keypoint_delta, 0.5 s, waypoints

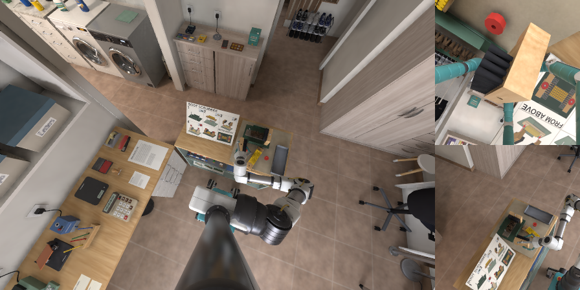R 180 1072 406, 15 67 73, -98 0 20, 66, tips 0 -45 200, 31 19 200, -31 20 200. Base. Camera 1185, 0 93 36, 100 0 0

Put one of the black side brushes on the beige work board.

R499529496485501504513500497t500528495i491482496m508481496 B500500500
